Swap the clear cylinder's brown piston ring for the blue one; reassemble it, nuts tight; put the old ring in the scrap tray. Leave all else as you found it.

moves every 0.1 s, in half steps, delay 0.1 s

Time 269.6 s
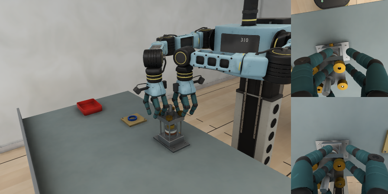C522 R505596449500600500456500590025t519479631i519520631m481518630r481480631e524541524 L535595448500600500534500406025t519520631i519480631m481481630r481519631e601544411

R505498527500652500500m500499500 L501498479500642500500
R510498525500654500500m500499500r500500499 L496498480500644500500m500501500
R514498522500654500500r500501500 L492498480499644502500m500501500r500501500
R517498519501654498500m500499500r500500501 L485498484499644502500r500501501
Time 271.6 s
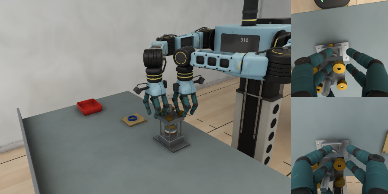C522 R506595449500600500454500589026t519479631i519521631m481521631r481479631e524541524 L535595448500600500536500407025t519521631i519479631m481479631r481522631e601543411

R501500525500644500500 L501498480500634500500
R508500524500644500500 L496498480500634500500
R511498523500646500500 L493498483500636500500
R516498521500646500500 L487500485500636500500
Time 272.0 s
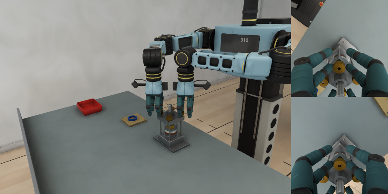C522 R505595453500600500532500595026t519479631i519521631m481521631r481479631e522541528 L535595445500600500462500407025t519521631i519479631m481479631r481521631e603543409

R518498518500638500500t500499500i500501500m500501500r500499500 L485500489500628500500t500501500i500499500r500501500
R514500513500600500500 L490500493499592502500
R510500507501556498500 L495498496499552502500
hold
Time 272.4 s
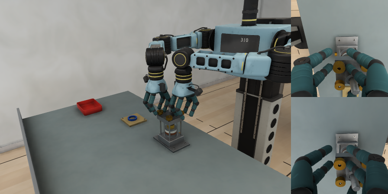C522 R508595455500600499588501547027t519478631i519522632m481522631r481478631e520542532 L532595443500600500411501454027t519521631i519478631m481479631r481522631e602543410

hold
R502498501500502500500
hold
hold
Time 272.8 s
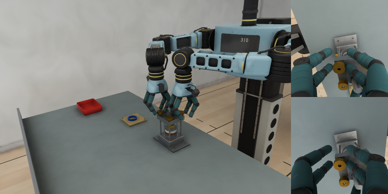C522 R508595456500600500593500537028t519478631i519522632m481522631r481478631e520542532 L532595442500600500407500462027t519522631i519478631m481479631r481522631e602543410

hold
Rt500505500i500494500m500495500r500505500 Lt500495500i500505500m500505500r500495500
hold
Rt500505500m500495500r500505500 Lt500495500i500505500m500505500r500495500
Rt500502499i500496498m500496499r500504499 Lt500499499i500503499m500504498r500497499
Rt500507497i500488495m500487495r500513495 Lt500494497i500511496m500514495r500487495
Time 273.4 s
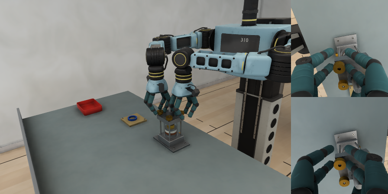C522 R508595456500600500593500537019t519482631i519517632m481520632r481481632e520542532 L532595442500600500407500462018t519517631i519482631m481481632r481519631e602543410

Rt500512494i500480490m500478490r500522490 Lt500488495i500520491m500523490r500478490
R500500500500480500500t500514494i500478489m500474488r500525488 L505500504500482500500t500484493i500525487m500530485r500471486
R495500497500446500500m500474487r500525487 L508500506500450500500t500487494m500530484r500471485
R490500493500414500500t500504499i500494497m500479491r500521491 L514500509500420500500t500494497i500509495m500526487r500476488
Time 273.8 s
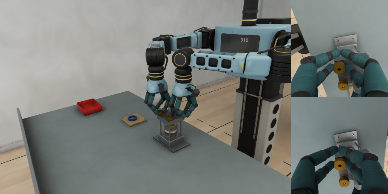C522 R508595456500600500592500540000t519491627i519503625m481518631r481483631e520542532 L532595442500600500408500460000t519508627i519496625m481482631r481517630e602543410

R489500490499396502500t500497502i500504502m500488496r500511496 L515500511500404500500t500508504i500487506m500502500r500498501
R490500489499388502500t500491503i500512504m500497499r500502499 L513500515500396500500t500509504m500503500
R491500487499386502500i500511504 L510500516500396500500i500488505
R494500486500386500500t500496501i500506502m500493498r500506498 L507500517500394500500m500505500r500496500
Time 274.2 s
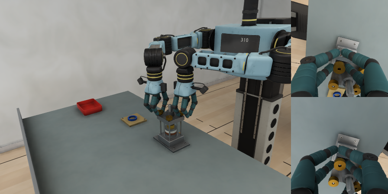C522 R506595454500600500559500580001t519489629i519506627m481519631r481482631e521542529 L534595444500600500437500422006t519513630i519490629m481481631r481519632e603543409

R497498483500386500500t500506497i500492496m500484494r500516494 L505500518500394500500r500495500
R499498484500386500500t500515494i500479490m500474488r500526488 L503500517500394500500m500506499r500494499
R503498484499384502500t500516493i500477488m500470485r500530485 L502500519500394500500t500499500m500507498
R505498485497384501500i500484491 L500500518500394500500m500508498r500494498
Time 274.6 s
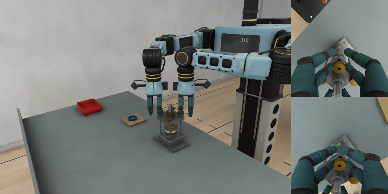C522 R505595451500600500499500600000t519490627i519505626m481518630r481483630e523541526 L535595446500600499493499400016t519517631i519484631m481481632r481518633e602544410

R510496485497384501500t500503498i500495497m500479490r500521490 L496500518500394500500r500493497
R508496488500408500500t500497502i500504502m500488496r500512496 L496498513500416500500m500509497
R505496494500448500500t500490503i500513504m500498499r500502499 L498498508502452501500r500492497
R503494499500482500500i500512504 L501494503502484501500m500509497
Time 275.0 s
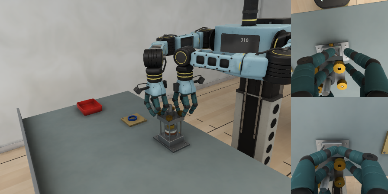C522 R506595448500600500440500580000t519491627i519503625m481518630r481483630e524541523 L535595449500600499548499412015t519516631i519484631m481482632r481518632e601544411

R501488503t500497501i500506502m500493498r500507498 L502488501m500510497r500491497
R501480503t500506498i500493497m500485494r500516494 L502480501
R501476503t500514494i500481491m500475489r500525489 L502476501r500491496
R504474502t500515493i500477488m500471485r500530485 L502474501m500510496
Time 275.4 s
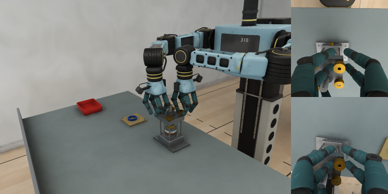C522 R506594448500600500434500575010t519485629i519512628m481518630r481482630e525540523 L534594449500600500554500416015t519516631i519484631m481482632r481518632e601544411

R504472502i500484491r500529485 L502472501r500490496
R504476502t500503499i500495498m500479491r500521491 L504476502m500511496
Rt500496502i500505502m500489496r500511496 Lr500489496
Rt500490503i500513505m500498499r500502499 L501492503m500511496
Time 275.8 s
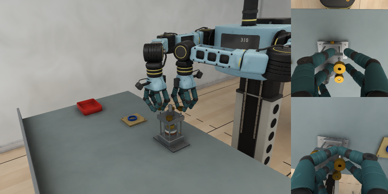C522 R506590448500600500434500575000t519491627i519503625m481518630r481483630e525538523 L534590449500600500554500416015t519516631i519484631m481482631r481518631e601542411

Rt500491503 Lr500488496
R501498503t500497501i500505502m500493498r500507498 Lm500512496
Rt500508497i500489495m500481493r500519493
Rt500517493i500477488m500471486r500529486 Lr500487496
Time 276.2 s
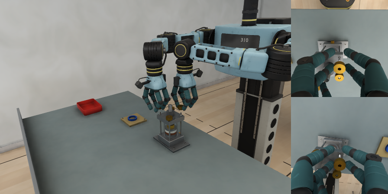C522 R506589448500600500434500575014t519483630i519513629m481519630r481482631e525538523 L534589449500600500554500416015t519516631i519484631m481482631r481518631e600542411

Rt500516493i500478488m500470485r500529485 L504498502
Rt500509496i500486492m500471485 Lm500513495
R494498508500504500500t500502499i500496498m500480491r500520491 L504498491500502500500r500486495
R478498518500510500500t500496502i500506502m500489496r500511496 L504500473500508500500
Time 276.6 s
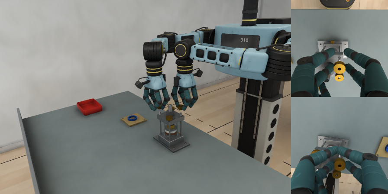C522 R506589448500600500434500575000t519492627i519502624m481517630r481483630e525538523 L534589449500600500554500416015t519516631i519484631m481482631r481518631e601542411

R455500534500520500500t500490503i500513505m500498499r500502499 L505500443500516500500r500485495
R428502552500530500500t500491503 L507502412498524499500m500514495
R411516561500540500500t500499501i500503501m500490497r500510497 L508514391498530499500t500501500
R404540565500544500500t500507498i500491496m500483494r500517494 L509538384498534499500r500484495
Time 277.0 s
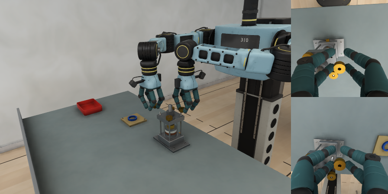C522 R499589452500600500441500581011t519484629i519511628m481519630r481482631e523538526 L535589442500600500548500412015t519516631i519484631m481483631r481518631e604542408

R420572555499548502500t500509497i500489495 L507570401500536500500
R448602539499548502500i500492497 L507602435500536500500
R474624521499548502500t500502499m500485494r500515494 L506624465500538500500m500515494r500483494
R490634511500548500500t500501500i500498500 L504634487497538501500e499546506
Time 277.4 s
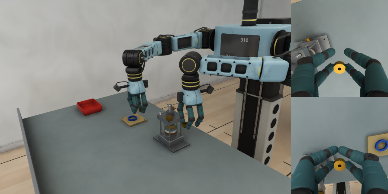C522 R486599461500600500464501593000t519491627i519504625m481518630r481483630e521543530 L536599425500600501529500404016t519516631i519484631m481483631r481518632e610546404

R499626506502544501500t500495502i500507503m500494498r500506498 L504626497497534501500
R503606504499536502500t500493502i500510504m500497499r500503499 L504608502497528501500m500516494r500483493
R504580502499526502500t500496501i500507503m500495498r500505498 L503580504499520502500
R505556503t500502499i500497499m500488496r500512496 L504556502r500482493
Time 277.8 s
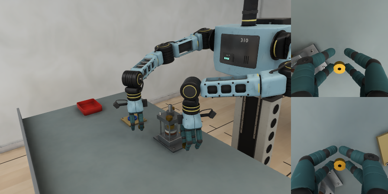C522 R484620462501600500489500599005t519487629i519508627m481519630r481482631e523552527 L536620423501600500510500401016t519516631i519484631m481483631r481518632e610553405

R505534504t500503500i500496499m500489497r500510497 L504534502t500509500i500490500m500506495r500492494
Rt500497501i500504501m500496499r500503499 L504518502m500505495r500494494
R504506502t500489502i500514503m500505500r500495500 Lm500504496r500496495
Rt500487502i500517503m500507500r500492500 Lm500503497r500497497
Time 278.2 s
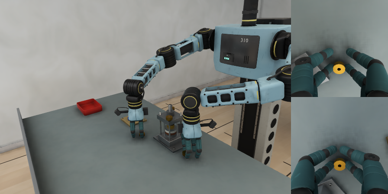C522 R484628462500600500495500600005t519487629i519508628m481518630r481482631e525556526 L536627423500600500505500400028t519523631i519478631m481481630r481517630e610556406

Rm500508501r500492501 Lm500502498r500498498
Rm500505501 Lm500501499r500500499
Rr500498501 Lm500499500r500501500
Rm500501500r500499500 Lm500499501r500502501
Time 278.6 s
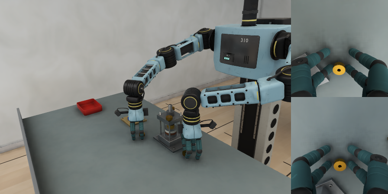C522 R484628462500600500495500600033t519475631i519524631m481525631r481475631e525556525 L536628423500600500505500400035t519525631i519474631m481480628r481518628e610556406

Lm500498501r500503502
Lm500496502r500504502
Lm500496502r500505502
Lm500496501
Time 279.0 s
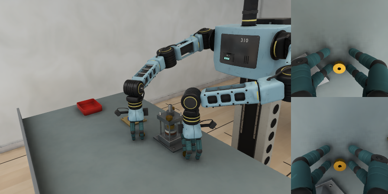C522 R484628462500600500495500600035t519474631i519525631m481526631r481474631e525556525 L536628423500600500505500400035t519525631i519474631m481477630r481523630e610556406

Lm500497501r500503501
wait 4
R503496504
hold
hold
hold
R503482504t500501500i500499500m500499500r500502500 L501484503
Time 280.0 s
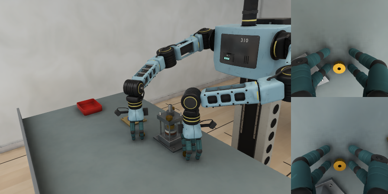C522 R484628462500600500495500600035t519474631i519525631m481526631r481474631e525556526 L536628423500600500505500400035t519525631i519474631m481474631r481525631e610556406

R503464504500506500500i500500501r500501500 L501468503500506500500i500501500m500502500r500499500
R503440504500532500500 L501450503500530500500m500501500r500499500
R505422504500562500500 L502440501500558500500r500499500
R503408504500588500500 L502432501500582500500r500500501
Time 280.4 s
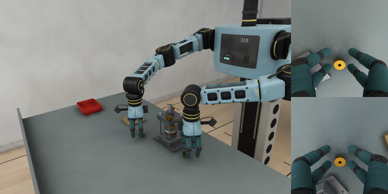C522 R484623462500600500500500600034t519475631i519525631m481525631r481475631e524554527 L536624423500600500500500400035t519525631i519475631m481475631r481525631e610555406

R503400504500602500500 L502430501500596500500r500501500
R505396504501608498500 L501428503501602498500
R507396503501610498500 L502426501500602500500
R519400502501610498500 L502426501500602500500
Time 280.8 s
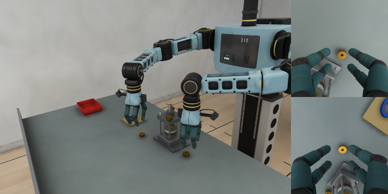C522 R484608462500600499551501586034t519475631i519525632m481525631r481475631e521547530 L536613423500600500452500412034t519525631i519475631m481475631r481525631e610549404

R535406501500612500500 L501428503500602500500
R559424502500612500500 L497428505500604500500
R579446502500612500500 L492430507498604499500
R595470501501610498500 L482434514498604499500
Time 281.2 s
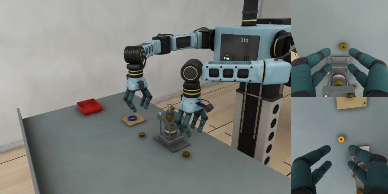C522 R489592462499600499592501539034t519475631i519525632m481525631r481475631e519540533 L536601423500600500412500453034t519525631i519475631m481475631r481526631e610544404

R601486502501610498500 L471442519500604500500
R606496502499612497500e494498517 L459454529501604498500
R606502500499612497500e497496512 L450468534500602500500
R608504501499612497500e498502504 L446482538500602500500
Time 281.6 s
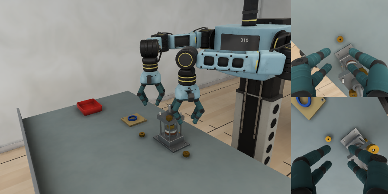C522 R504588462499600500597501478034t519475631i519525632m481525631r481475631e517539538 L532591426500600500401500510034t519525631i519475631m481475631r481526631e606540407

R605504499499608497500e501506498 L443492539500602500500
R591504499499594497500e503504490 L442498539499604502500
R573502500499574497500 L442500539499602502500
R548502501501546498500 L448502535499592502500
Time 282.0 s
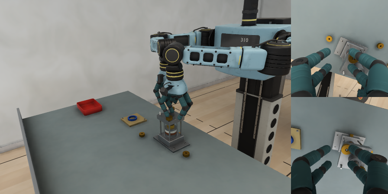C522 R520589462499600500567500426034t519475631i519525632m481525631r481475631e517539539 L522589432501600500423501563034t519525631i519475631m481475631r481526631e596539415

R526500501501524498500 L457502530499576502500
L473502520499550502500
hold
hold
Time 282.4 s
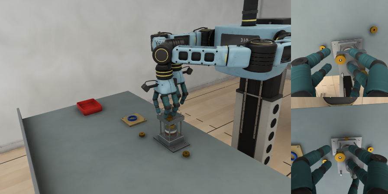C522 R526589462500600500550500414034t519475631i519525632m481525631r481475631e517539538 L514589437501600500458501591034t519525631i519475631m481475631r481526631e590538424

L503498499502504501500
hold
hold
hold
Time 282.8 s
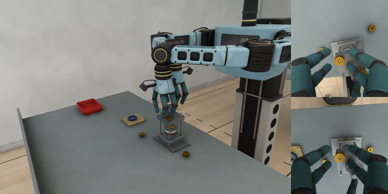C522 R526589462500600500550500414034t519475631i519525632m481525631r481475631e517539538 L513589437501600500463500593034t519525631i519475631m481475631r481526631e589538425

hold
hold
hold
R503500499
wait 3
R502512501i500498499r500501500 L504512500
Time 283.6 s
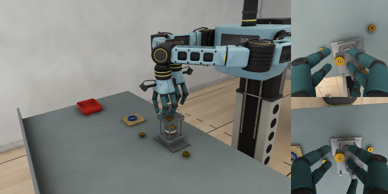C522 R526589462500600500550500414034t519475631i519525632m481525631r481475631e518539538 L513589437501600500463500593034t519525631i519475631m481475631r481526631e589538425

R504526502t500504499i500493498m500494499r500506499 L504524500499500502500t500497500i500505499m500506499r500494499
R504536502t500500501i500499500m500500501r500501500 L504534500t500498500i500502500m500502500r500498500
R504536502t500503500i500495499m500495499r500505499 L502534501t500497499i500505499m500505499r500495499
R504526502500498500500t500503500i500497500m500497500r500504500 L502526501499498502500t500496500i500503500m500504500r500497500
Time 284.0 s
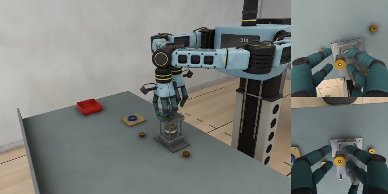C522 R526593462500600500550500414029t519477631i519522631m481523631r481478631e517540538 L514593437500600500463500593030t519523631i519477630m481478631r481523631e590540424

R501512503498496499500t500505500i500496500m500495500 L504514502500496500500i500504500r500496500
R501504503498494499500t500505500i500497500r500499500 L504504502500494500500t500497501i500503501m500504501r500497501
R501500503500486500500t500504500i500497500m500499500 L504500500500486500500t500496501i500503501r500501501
R497500505500454500500t500501499m500496499r500504499 L507500495500450500500t500500501i500499500m500501500r500499500
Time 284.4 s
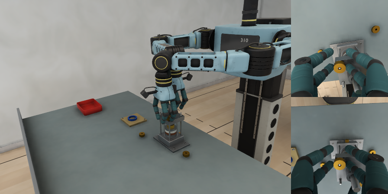C522 R526596462500600499553499415020t519482631i519518631m481520631r481479631e517542538 L514596437500600500461500592022t519520631i519481631m481481631r481520631e590541424

R492500512500416500500t500503498i500493498m500491497r500510497 L512500488499410502500t500497499i500504499m500506498r500495499
R489500515500388500500t500506498i500490496m500487496r500514496 L517500488499378502500t500495497i500509496m500511495r500489496
R485498513500374500500t500505498m500488496 L521498488500364500500t500493497i500512496m500513495r500486495
R484498510499370502500t500505499i500493497m500488496r500513496 L522498491500358500500
